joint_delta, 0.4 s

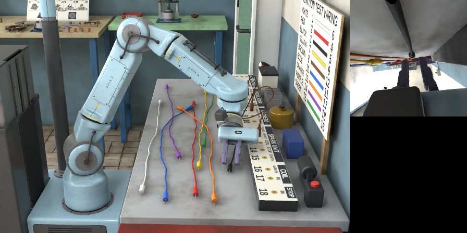R joints -20 22 -36 106 -61 68 -91, 492 -204 26, -10 -73 -67, 99 -14 0, 21. Torso joints 276. Base. Camera 412 -1302 597, -5 92 -38, 100 4 -1

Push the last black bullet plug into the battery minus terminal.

R507509503514502474522500 B500500500
